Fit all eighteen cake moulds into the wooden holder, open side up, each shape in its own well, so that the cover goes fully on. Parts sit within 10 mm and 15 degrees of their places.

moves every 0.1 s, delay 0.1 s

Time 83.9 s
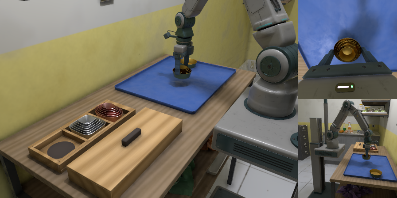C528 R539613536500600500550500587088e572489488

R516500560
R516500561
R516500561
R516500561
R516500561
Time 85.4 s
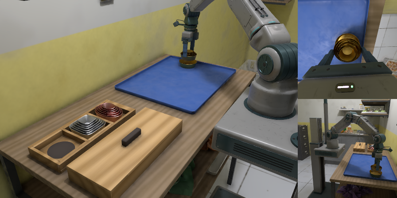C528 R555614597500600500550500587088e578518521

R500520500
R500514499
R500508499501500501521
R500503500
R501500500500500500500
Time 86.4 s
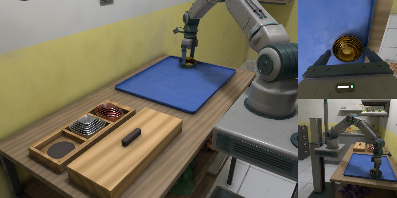C528 R555623597500600500550500587109e578522524

R500502500500500500484
hold
hold
hold
R500499500
R500494500500500500493
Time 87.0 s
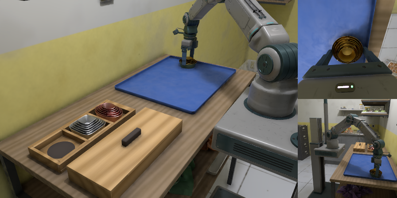C528 R555624597500600500550500587099e578523524

R500487500500500500504
R500479500
R499476498
R493479489500499500500
R485484476500498500500
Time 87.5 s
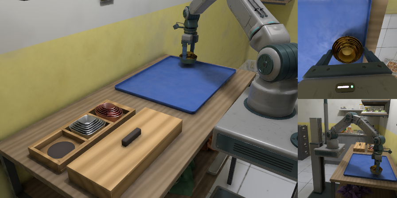C528 R554615597499600500550500587099e578519522

R475490462500497500500
R468496452500496500500
R464499447500496500500
R464499447499496500500
R465499447499495500500
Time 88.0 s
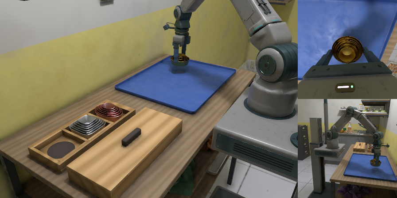C528 R539612573499600501544500590099e573506509

R466499447500495500500
R465499447500496500500
R465499447499496500500
R465499448499496500500
R465499448500496500500
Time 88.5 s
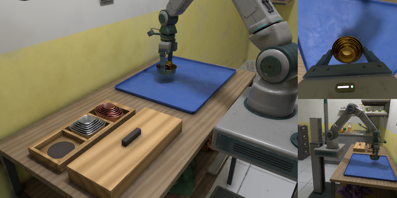C528 R520612544499600500537500593099e565497495

R465499447500496500500
R465500447500495500500
R465499448500495500500
R465499447499496500500
R465495447499496500500
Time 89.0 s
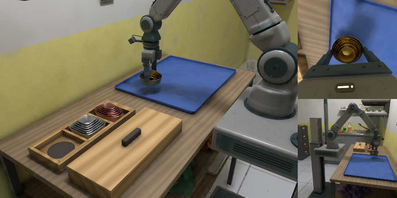C528 R501612515500600500529500596099e556494481

R465492447500496500500
R465488447500496500500
R465487447500495500500
R465488448500495500500e486502473
R465490448500496500500
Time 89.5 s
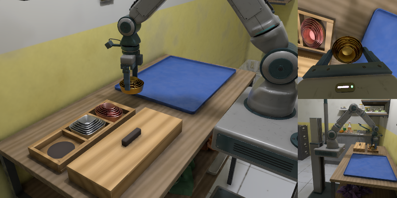C528 R482607486500600500521500598099e549494468

R465494447500496501500
R465498448499496501500
R465500448499496500500
R465500447500495500500
R465499447500495500500
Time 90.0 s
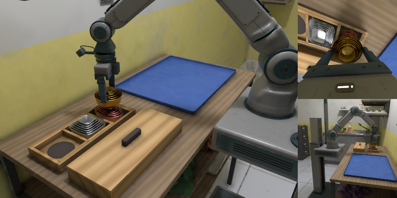C528 R463605457500600500513500599099e538500455

R465499447500496501500
R465500448500496501500
R465500448500496501500
R465499448500496500500
R467501449500495500500
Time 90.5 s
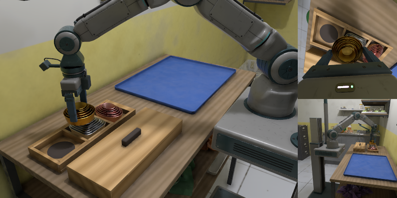C528 R444605428500600500505500600099e526513441

R473508458500496501500
R480514471499498501500
R490509486499499501500
R497503496
hold
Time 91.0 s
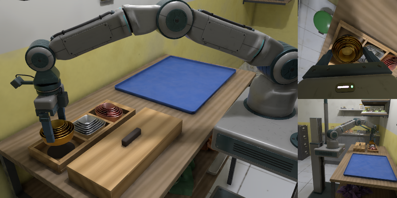C528 R433609411500600500500500600099e517532431

hold
R500499500
hold
hold
R500498500
hold
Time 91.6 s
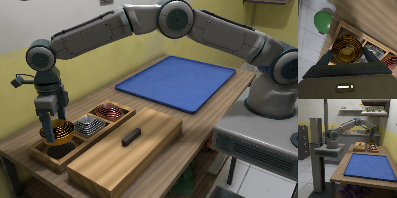C528 R433609411499600500500500600099e517532431

hold
hold
R500503501
R500508501
R501514501
R501517500
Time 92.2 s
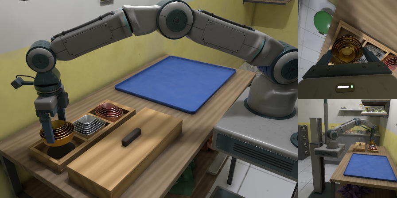C528 R433611411499600500500500600099e516533431

R500518500
R500518500
R500514500
R500508500500500500514
R501503500500500500509
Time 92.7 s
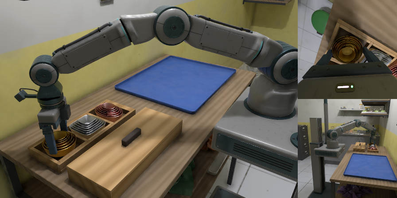C528 R433620411499600500500500600099e515537431

hold
R500500501
hold
hold
hold
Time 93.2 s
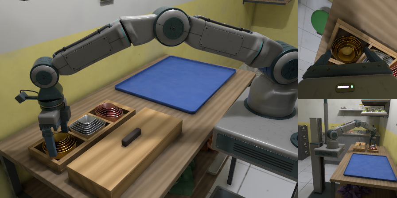C528 R433621411499600500500500600108e515537431

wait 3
R501501500
hold
R500500500
hold
R500499500
R500494500
R500487500
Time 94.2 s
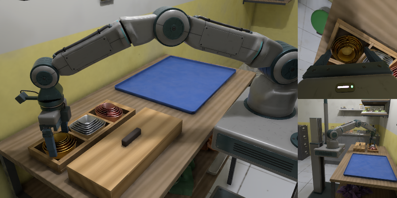C528 R433621411499600500500500600108e515537431

R500479500
R502476500500499500460
R514481500500493500460
R528489500500486500460
R545493501500478500469
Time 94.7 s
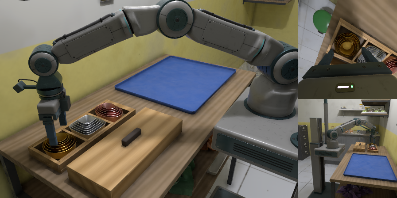C528 R435612411499600500496500600075e518530431

R557496501501471500500
R563495500501468500500
R564494499500467499500
R564493500500467499500
R561493501500469499500
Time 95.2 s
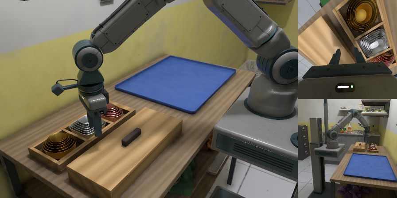C528 R465609411499600500446499584044e534503437

R550494500500475499500
R536497500500482499500
R519499500500490499500
hold
hold
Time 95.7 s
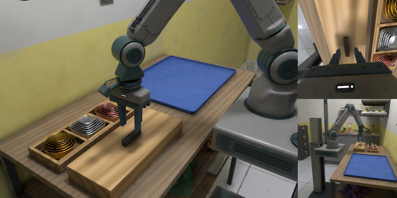C528 R488607412499600500417499555044e548491442

hold
R500506500500500500492
R500514499
R500519499
R500520500
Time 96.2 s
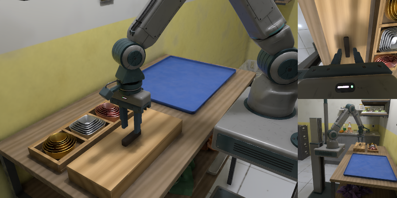C528 R488610411499600500416499555036e546492441

R500514501
R500508501
R500503500
hold
hold
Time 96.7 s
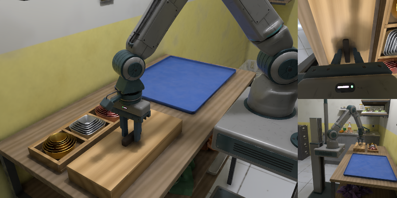C528 R488616411499600500416500555036e542495441

R501500500500500500464
hold
R500500500
hold
R500496500
R500490500
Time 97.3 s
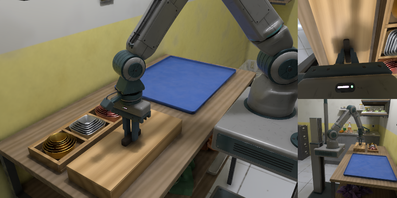C528 R488617411499600500416500555018e542495441

R500481500
R500472500
R500468500
R500469500
R500477500
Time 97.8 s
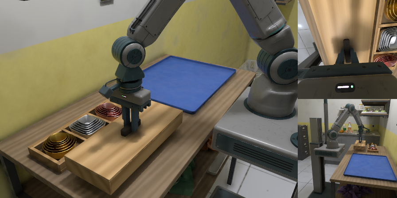C528 R488606411499600500416499555018e548491442

hold
R500497500
hold
hold
R490493506
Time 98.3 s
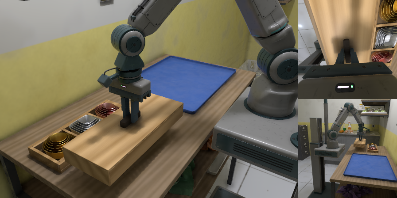C528 R488600411499600500416499555018e551488442

R479488513
R468491521
R460496526500500500500
R455499529
R455500529
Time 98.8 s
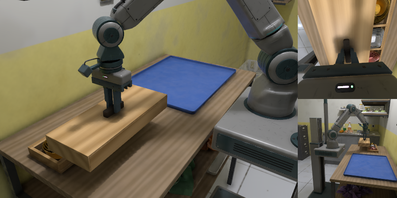C528 R473597421500600500416500555018e545493446

R456499529500500501500
R458499527
R465503522
R475506516
R488503508
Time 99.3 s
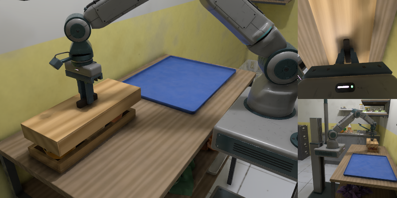C528 R451598435500600500416500554018e532506452

R497500503
hold
hold
hold
R501501500500499500500
R501503499
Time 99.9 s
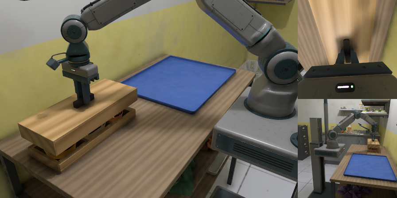C528 R449598436499600500416499555018e530509452

R501505500
R500505500
R500504500
R500504500
R501504500
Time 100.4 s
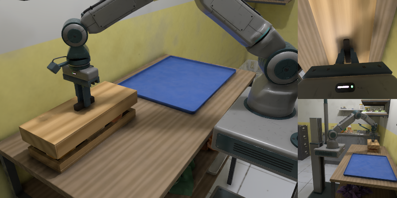C528 R449601436499600500416500554018e529510452

R501505500
R501505500
R500504500
R500504500
R500504500
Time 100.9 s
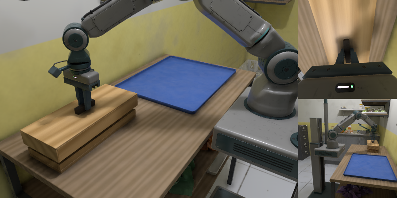C528 R449604436500600500416500554018e528511452

R500505500
R500505500
R501504500
R501504500
R500504500
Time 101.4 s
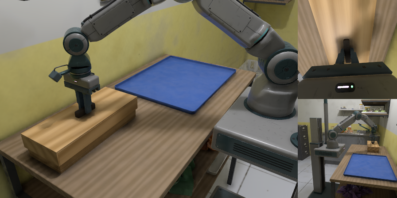C528 R449608436500600500416500554018e527512453

R500504500
R500504500
R501505500
R501505500
hold
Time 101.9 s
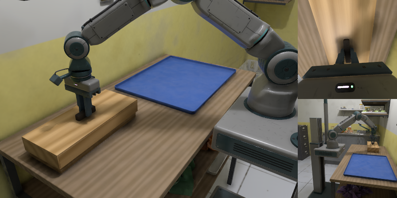C528 R449611436499600500416499554018e526513453

hold
R500502500500500500522
R500499500500500500540
R500490500500500500540
R501478500500500500522
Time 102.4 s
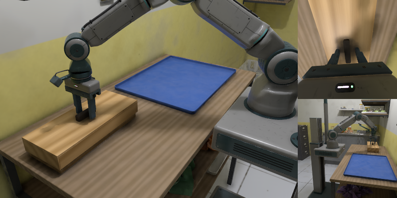C528 R449611436500600500416500554058e526514452

R504467501
R509458501
R519454501
R527456501
R529464502
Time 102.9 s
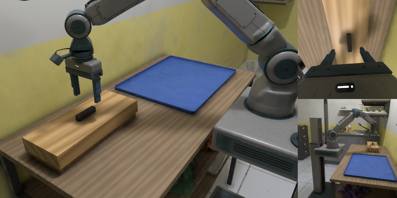C528 R453593436499600500416499554080e534503453

R527474501
R516487501
R505496501
R500501500
hold
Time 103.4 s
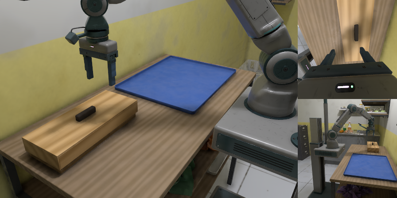C528 R464581437499600500416499554080e545493453

hold
hold
hold
hold
hold
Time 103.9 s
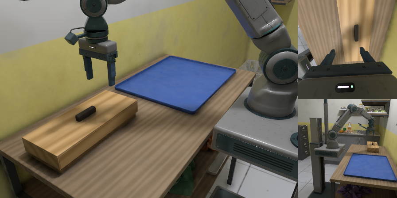C528 R464581437500600500416500554080e545493453

hold
hold
hold
hold
hold
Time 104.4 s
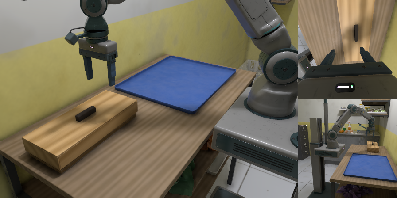C528 R464581437500600500416500554080e545493453

done
